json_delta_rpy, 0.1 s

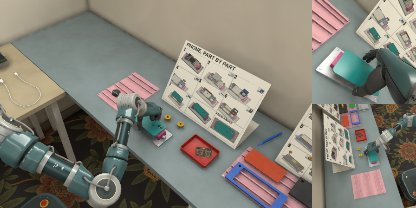R 562 -300 863, 1 -2 -100, 100 -7 1, 85, tips 15 -3 124, 24 97 125, 7 96 125, -10 41 61, -22 40 57. Base. Camera -52 -857 1798, 54 46 -71, 65 -76 0

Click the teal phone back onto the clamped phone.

{"arm": {"position": {"x": 0.1, "y": -0.3, "z": 7.1}, "grip": 0.89, "little": {"little_x": 0.3, "little_y": -0.6, "little_z": 1.1}}}
